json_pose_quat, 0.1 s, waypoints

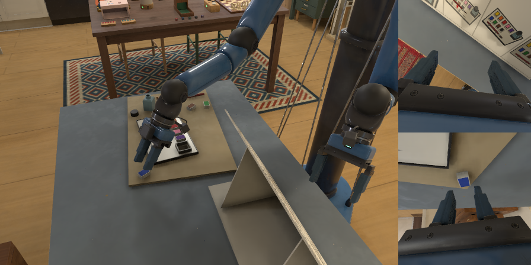R 772 -34 879, 57 11 -81, -19 98 0, 36. L 435 353 929, 47 18 -87, 17 -98 -11, 94. Base. Camera 981 619 1505, -41 -67 -62, -85 53 -1
{"right": {"position": [0.772, -0.034, 0.879], "rotation": [0.306, -0.090, 0.947, 0.029], "gripper": 0.036}, "left": {"position": [0.435, 0.353, 0.929], "rotation": [0.074, -0.963, -0.071, -0.248], "gripper": 0.094}, "base": [0.000, 0.000, 0.000]}

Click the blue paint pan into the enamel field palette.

{"right": {"position": [0.780, -0.030, 0.855], "rotation": [0.306, -0.094, 0.947, 0.029]}, "left": {"position": [0.435, 0.353, 0.930], "rotation": [0.072, -0.965, -0.071, -0.242]}}
